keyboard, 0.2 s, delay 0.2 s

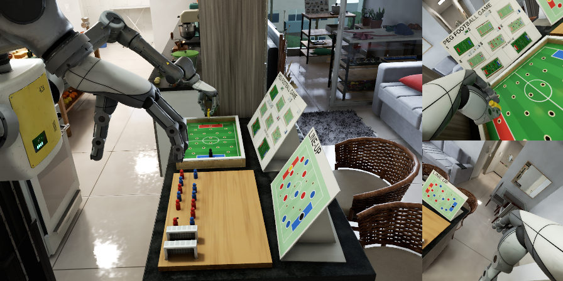R -121 247 471, 0 100 0, 100 0 0, 104, tips 9 -10 133, 25 112 135, 7 113 135, -11 113 131. L -40 621 1520, -1 100 -1, -99 0 11, 7, tips 16 -38 134, 25 -62 136, 7 -60 135, -11 -46 62. Base. Camera 730, -2 45 89, 100 5 0

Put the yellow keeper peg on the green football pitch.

L> f19 w5 x7
